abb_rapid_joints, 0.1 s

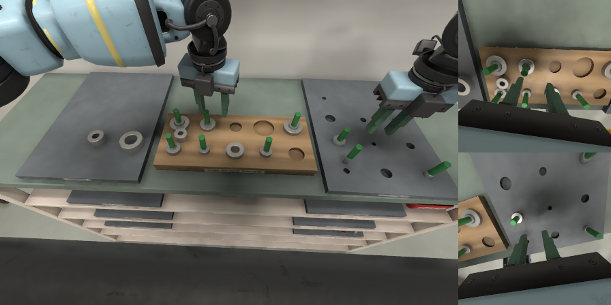R joints 116 60 -81 108 92 -98 52, 483 -317 115, 1 0 -100, -6 -100 0, 30. L joints 123 19 -92 87 -85 90 -123, 531 57 108, 1 0 -100, -19 -98 0, 46. Torso joints 406. Base. Head 3 56. Camera 185 3 439, 56 3 -83, 4 -100 0
T_ROB_R: MoveAbsJ [115.7,59.6,-80.7,108.0,91.9,-97.8,51.7], vmax, fine, tool0;
T_ROB_R: g_MoveTo 30.0;
T_ROB_L: MoveAbsJ [123.1,18.8,-92.2,87.1,-84.6,89.8,-122.9], vmax, fine, tool0;
T_ROB_L: g_MoveTo 45.7;
Set_torso [405.7];
Set_base [0.0,0.0,0.0];
Set_head [2.6,56.0];

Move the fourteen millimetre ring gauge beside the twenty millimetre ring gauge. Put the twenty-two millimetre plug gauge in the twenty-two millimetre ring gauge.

T_ROB_R: MoveAbsJ [115.8,59.5,-80.4,97.7,90.5,-98.4,43.5], vmax, fine, tool0;
T_ROB_L: MoveAbsJ [123.7,24.6,-93.1,92.7,-83.9,89.4,-121.1], vmax, fine, tool0;
Set_base [-0.1,0.2,0.0];
